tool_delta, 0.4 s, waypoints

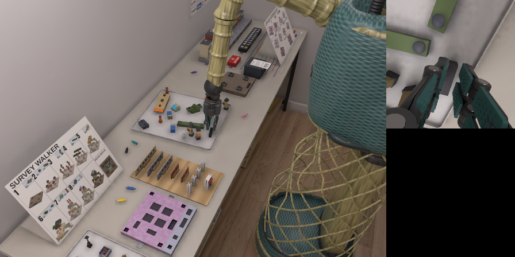R 98 1134 1326, 0 100 0, 98 0 -22, 19. Base. Camera 1188, 0 66 75, 100 -1 0

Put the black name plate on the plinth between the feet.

R499500523500500500500 B500500500
